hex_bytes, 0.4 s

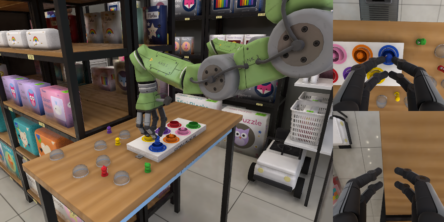R 244 322 1160, 0 100 0, -61 0 -79, 27, tips 18 -22 147, 18 21 147, -18 22 147, -18 -22 147. L -51 329 707, 8 99 -6, -62 0 -79, 13, tips 18 14 147, 18 -15 147, -18 -7 144, -18 8 144. Base. Camera 403, -1 33 94, 100 2 0

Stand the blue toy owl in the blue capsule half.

7F67FF805800800800C868008008008008008008008008008008008007F5800804800800800FFF800800800800800800800800800800800800805801800
